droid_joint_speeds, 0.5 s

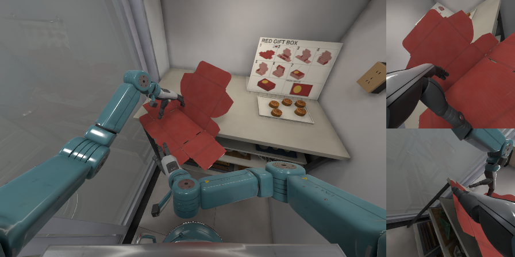R joints 52 9 -93 116 -8 -88 76, 370 91 795, 24 11 -97, 88 39 26, 30, tips 56 104 75, 27 143 97, 5 153 102. L joints 61 13 -31 72 48 -78 -22, 632 101 873, 0 0 -100, -66 75 0, 96, tips 16 23 117, 21 -114 120, 4 -113 122. Torso joints 254. Base. Head 0 50. Camera 166 0 1303, 64 0 -77, 0 -100 0

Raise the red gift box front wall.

[-0.02, -0.09, -0.13, -0.22, -0.10, 0.25, 0.04, 0.69, 0.000, 0.000, 0.000, 0.000, 0.000, 0.000, 0.000, 0.000, 0.000, -0.04, -0.04, -0.02, -0.03, -0.04, 0.07, 0.00, 0.06, 0.000, -0.020, 0.011, 0.000, 0.028, 0.007, 0.000, 0.037, 0.002, 0.001, 0.000, 0.000, 0.000, 0.00, 0.00]
